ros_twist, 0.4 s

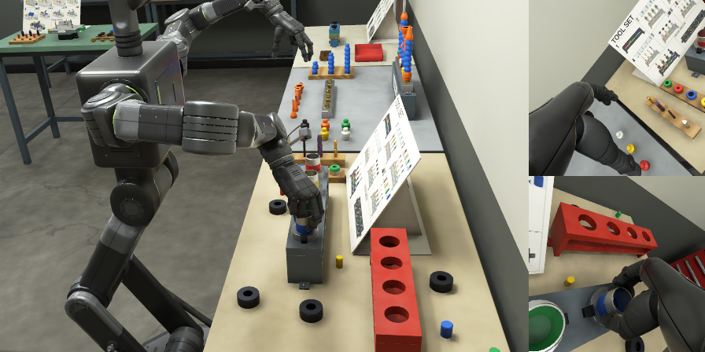R 422 -202 138, -2 -6 -100, 74 -67 3, 31, tips 15 23 124, 24 68 125, 5 69 125, -10 43 56, -22 42 51. L 333 446 339, 0 0 -100, -94 35 -1, 96, tips 15 12 123, 23 -104 125, 6 -105 125, -10 -40 67, -22 -39 60. Base. Camera 531 -1297 832, -16 87 -46, 99 14 -7

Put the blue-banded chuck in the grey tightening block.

right_twist: {linear: {x: 0.001, y: 0.000, z: 0.005}, angular: {x: 0.00, y: 0.00, z: 0.00}}
right_gripper: {position: 0.035}
right_thumb: {thumb_x: -0.006, thumb_y: -0.074, thumb_z: 0.022}
right_index: {index_x: 0.008, index_y: 0.046, index_z: 0.013}
right_middle: {middle_x: -0.001, middle_y: 0.040, middle_z: 0.013}
right_ring: {ring_x: 0.000, ring_y: 0.000, ring_z: 0.000}
right_little: {little_x: 0.000, little_y: 0.000, little_z: 0.000}
left_twist: {linear: {x: 0.053, y: -0.109, z: -0.132}, angular: {x: 0.01, y: 0.00, z: -0.41}}
left_gripper: {position: 0.064}
left_thumb: {thumb_x: 0.000, thumb_y: -0.042, thumb_z: 0.001}
left_index: {index_x: 0.000, index_y: 0.043, index_z: 0.001}
left_middle: {middle_x: 0.000, middle_y: 0.044, middle_z: 0.000}
left_ring: {ring_x: 0.000, ring_y: 0.000, ring_z: 0.000}
left_little: {little_x: 0.000, little_y: 0.000, little_z: 0.000}
cmd_vel: {linear: {x: 0.000, y: 0.000}, angular: {z: 0.000}}
